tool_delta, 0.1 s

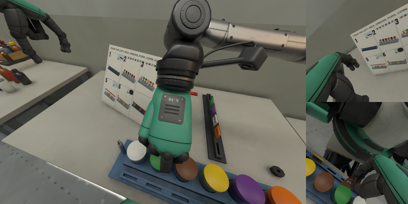R 38 225 82, 1 100 1, -22 1 -98, 0, tips 15 39 124, 23 53 126, 6 54 125, -10 43 56, -22 42 51. L -286 102 307, -1 100 0, -23 0 -97, 70, tips 14 -4 124, 23 -89 125, 6 -89 125, -10 -40 66, -21 -39 60. Base. Head -2 34. Camera 411, 0 70 72, 100 -1 0

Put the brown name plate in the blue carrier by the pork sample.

R483533539499499481500t504517494i498490496m500493496r500500500l501499501 L500500500500500500501t500501500i500500500m500500500r500500499l500500500 B500500500 E501499
